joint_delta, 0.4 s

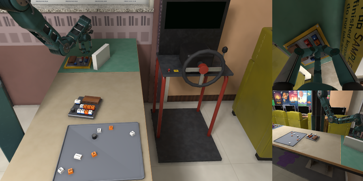R joints -31 29 82 31 -85 131, 475 305 875, 0 0 -100, -9 -100 0, 0, tips 0 -7 151, 6 3 151, -4 3 150. Torso joints 697. Base. Camera -61 -949 1495, 50 64 -58, 79 -62 1

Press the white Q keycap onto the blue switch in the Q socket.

R541374774513359557529t500483501i514508502m485509502 B500500500
